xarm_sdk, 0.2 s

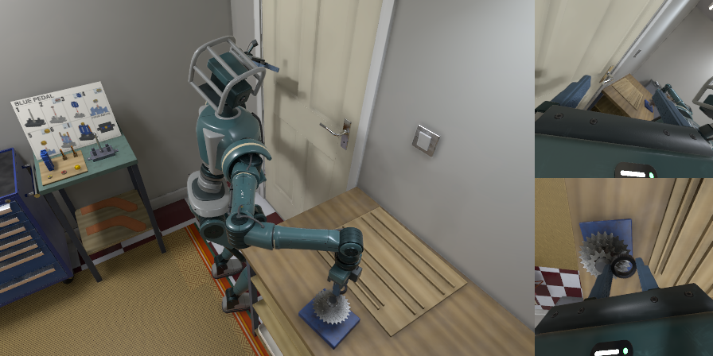R 224 -671 139, 0 -1 -100, 81 58 -1, 41. L 286 310 409, 60 -80 -7, -71 -57 42, 110. Base. Camera -132 -1156 1063, 20 73 -66, 96 -27 -1
right.set_servo_cartesian([224.4, -671.0, 138.8, -179.6, 0.3, 125.8])
right.set_gripper_position(317)
left.set_servo_cartesian([285.7, 309.9, 409.2, 99.4, -64.8, 28.3])
left.set_gripper_position(850)
base.move(0.0, 0.0, 0.0)

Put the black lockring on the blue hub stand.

right.set_servo_cartesian([207.0, -684.5, 136.1, -179.6, 0.3, 125.7])
right.set_gripper_position(279)
left.set_servo_cartesian([285.6, 309.8, 409.3, 99.4, -64.8, 28.3])
base.move(-0.1, 0.0, 0.0)
